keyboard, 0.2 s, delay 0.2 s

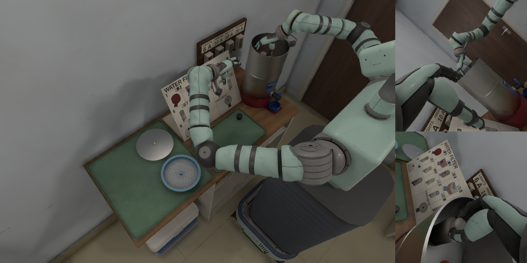R 309 754 933, 0 100 0, -97 0 25, 23, tips 14 22 104, 18 56 104, 3 59 105. L 143 715 769, 41 82 40, -59 57 -57, 81, tips 13 11 103, 18 -89 104, 4 -89 105. Base. Camera 1870, 0 83 55, 100 0 0

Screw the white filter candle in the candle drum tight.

R> f1 e19 x15 thumb 0 2 -1 index 0 -2 -1 middle 0 -1 -1
